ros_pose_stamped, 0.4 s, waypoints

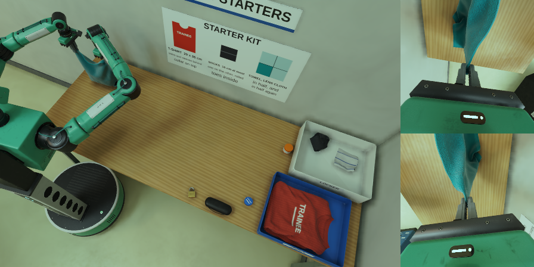R 645 -203 1160, 2 1 -100, 99 -14 2, 4. L 676 25 1158, 2 -1 -100, -99 15 -2, 8. Base. Camera -298 -999 2303, 47 10 -88, 26 -97 3
right_pose: {position: {x: 0.6448, y: -0.2026, z: 1.1597}, orientation: {x: 0.754, y: 0.657, z: 0.012, w: 0.004}}
right_gripper: {position: 0.0042}
left_pose: {position: {x: 0.6761, y: 0.0252, z: 1.1577}, orientation: {x: -0.652, y: 0.758, z: -0.010, w: 0.004}}
left_gripper: {position: 0.0083}
base: {forward: 0.0000, left: 0.0000, turn_left: 0.000}

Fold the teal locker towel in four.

right_pose: {position: {x: 0.6571, y: -0.2097, z: 1.1997}, orientation: {x: 0.752, y: 0.656, z: 0.050, w: 0.047}}
right_gripper: {position: 0.0000}
left_pose: {position: {x: 0.6954, y: 0.0303, z: 1.1977}, orientation: {x: -0.650, y: 0.757, z: -0.048, w: 0.042}}
left_gripper: {position: 0.0060}
base: {forward: 0.0000, left: 0.0001, turn_left: 0.000}
